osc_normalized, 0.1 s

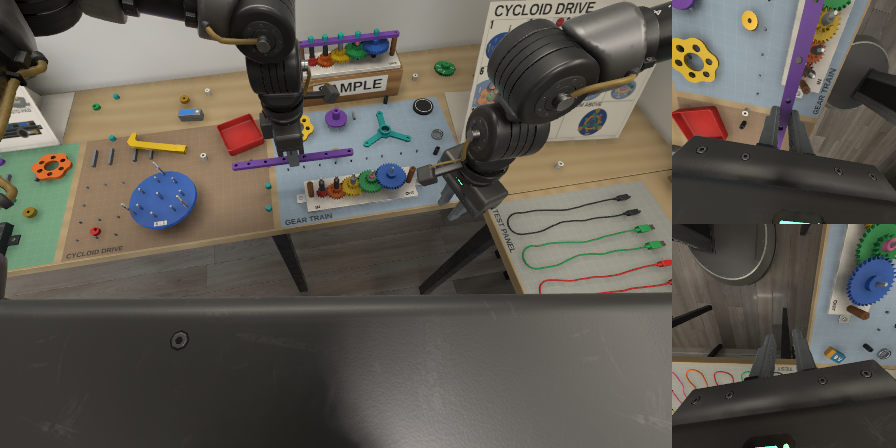R 380 -221 120, 0 0 -100, 91 41 0, 24. L 502 83 121, 0 1 -100, -99 -15 0, 14. Base. Camera 111 -1 631, 42 0 -91, -1 -100 0

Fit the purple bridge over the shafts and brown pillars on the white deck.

[0.000, 0.000, 0.000, 0.000, 0.000, 0.000, 0.57, -0.011, -0.164, -0.001, 0.000, 0.000, 0.000, 1.00, 0.000, 0.000, 0.000]
